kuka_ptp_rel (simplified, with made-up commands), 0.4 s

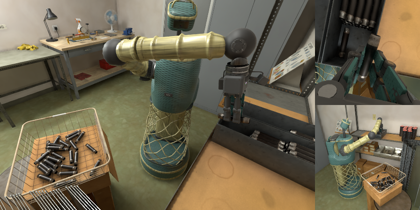R joints 118 2 96 78 111 88 12, 670 305 1260, 14 23 -96, 92 -39 4, 21. Torso joints 571. Base. Camera 1150 143 1587, -79 -18 -58, -26 96 6

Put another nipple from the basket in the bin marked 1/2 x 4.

PTP_REL {A1 -2.15, A2 -7.08, A3 0.33, A4 -10.64, A5 9.27, A6 10.66, A7 -3.54}
GRIP(0.0)
